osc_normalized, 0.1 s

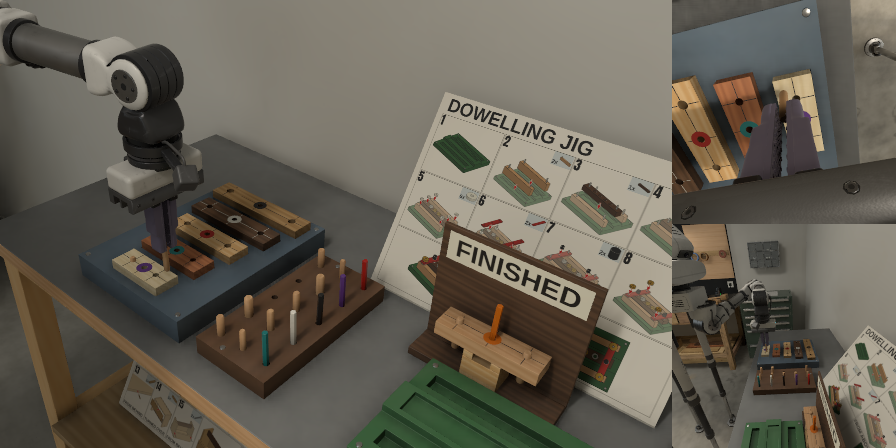R 532 -120 83, 0 1 -100, -99 11 0, 6. Base. Camera 44 -669 571, 73 43 -54, 53 -84 5

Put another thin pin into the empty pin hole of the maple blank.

[-0.003, 0.015, -0.003, 0.000, 0.000, 0.000, 1.00, 0.000, 0.000, 0.000]
